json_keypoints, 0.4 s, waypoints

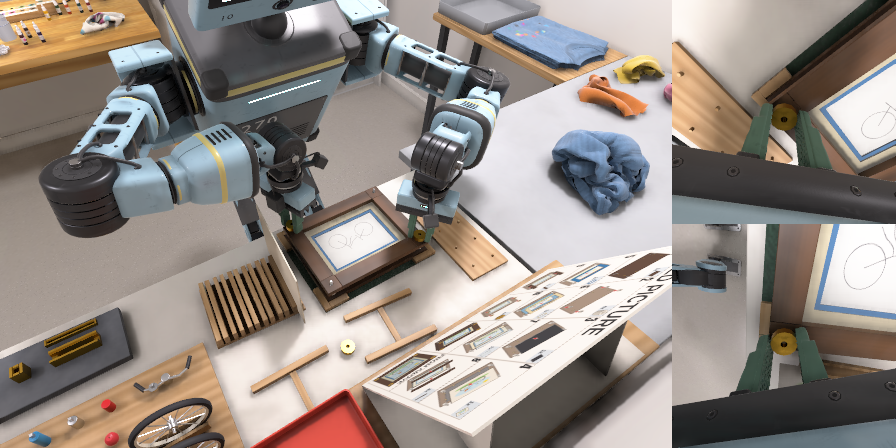R 359 -99 57, 0 0 -100, 94 35 0, 26. L 528 122 58, 0 1 -100, -79 -61 0, 25. Base. Camera 904 -303 706, -57 33 -75, 52 86 -1
{"right": {"points": [359.1, -98.1, 177.5, 337.3, -106.7, 57.6, 380.3, -90.7, 57.4]}, "left": {"points": [528.5, 120.6, 177.7, 510.4, 107.6, 57.6, 546.2, 135.5, 57.8]}, "base": [0.0, 0.0, 0.000]}

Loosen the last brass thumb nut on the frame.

{"right": {"points": [359.9, -99.4, 177.3, 354.4, -116.1, 57.3, 365.6, -81.8, 57.4]}, "left": {"points": [529.4, 119.8, 176.7, 529.0, 101.7, 56.6, 529.4, 139.3, 56.9]}, "base": [0.0, -0.1, 0.000]}
